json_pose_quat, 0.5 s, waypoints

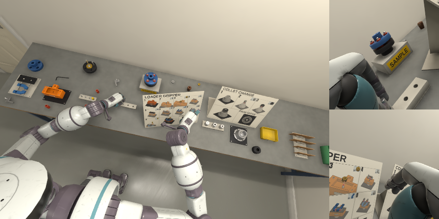R 568 -517 246, 30 -17 -94, 81 -48 35, 119, tips 21 -14 152, 30 130 154, 6 130 155. L 646 -35 66, 28 -13 -95, -85 42 -31, 0, tips 21 -45 153, 24 -70 155, 8 -54 89. Base. Camera 231 -329 1169, 37 -3 -93, 20 -97 11
{"right": {"position": [0.568, -0.517, 0.246], "rotation": [0.150, 0.855, 0.489, 0.090], "gripper": 0.119, "thumb": [0.021, -0.014, 0.152], "index": [0.030, 0.130, 0.154], "middle": [0.006, 0.130, 0.155]}, "left": {"position": [0.646, -0.035, 0.066], "rotation": [0.084, -0.522, 0.838, -0.131], "gripper": 0.000, "thumb": [0.021, -0.045, 0.153], "index": [0.024, -0.070, 0.155], "middle": [0.008, -0.054, 0.089]}, "base": [0.000, 0.000, 0.000]}

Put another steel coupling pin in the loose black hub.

{"right": {"thumb": [0.021, -0.013, 0.152]}, "left": {"position": [0.646, -0.035, 0.128], "thumb": [0.022, -0.054, 0.150], "index": [0.025, -0.062, 0.152], "middle": [0.009, -0.054, 0.082]}}
